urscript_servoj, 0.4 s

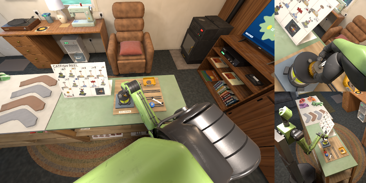R joints 6 2 114 -80 4, 506 -169 145, 3 0 -100, 100 -5 3, 33, tips 14 23 124, 23 71 125, 6 71 125, -10 43 56. Torso joints 816. Base. Head -31 56. Camera 111 -37 759, 48 -29 -83, -51 -86 0
servoj([0.0965, 0.0371, 1.9851, -1.4028, 0.0654])
rq_move(166)
set_thumb([0.014, 0.023, 0.124])
set_index([0.023, 0.071, 0.125])
set_middle([0.006, 0.071, 0.125])
set_ring([-0.010, 0.043, 0.056])
set_torso([0.816])
set_base([0.000, 0.000, 0.0000])
set_head([-0.5386, 0.9740])

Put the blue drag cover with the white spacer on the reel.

servoj([0.1263, 0.0361, 2.0330, -1.4811, 0.0637])
rq_move(137)
set_thumb([0.015, 0.017, 0.124])
set_index([0.023, 0.076, 0.125])
set_middle([0.006, 0.077, 0.125])
set_ring([-0.010, 0.042, 0.061])
set_base([0.000, 0.000, -0.0004])
set_head([-0.5374, 0.9732])
